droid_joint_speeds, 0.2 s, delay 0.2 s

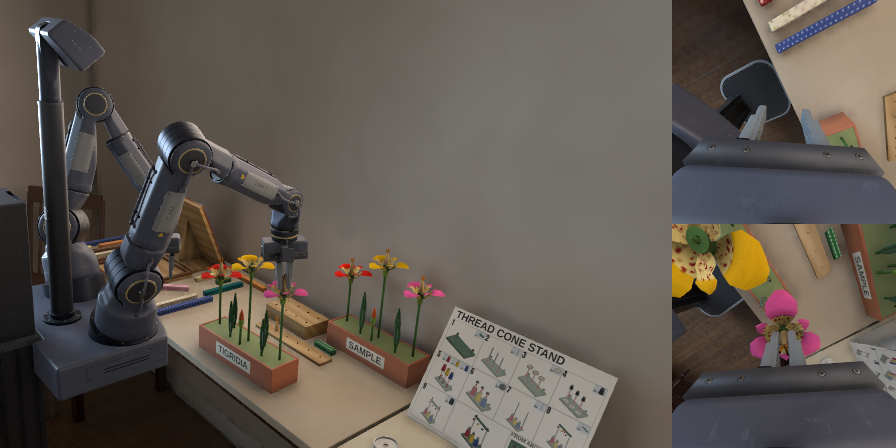R joints 10 10 0 106 -24 60 -62, 403 -328 290, 4 -2 -100, 89 -46 4, 11. L joints -37 24 -17 133 -22 34 100, 302 118 182, -1 0 -100, 86 -50 -1, 50. Torso joints 577. Base. Camera -552 -1445 925, 68 67 -30, 72 -69 8

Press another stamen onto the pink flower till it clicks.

[0.01, -0.01, 0.00, 0.02, 0.00, -0.04, -0.01, 0.91, 0.00, 0.00, 0.00, 0.00, 0.00, 0.00, 0.00, 0.54, 0.000, 0.000, 0.000, 0.00]
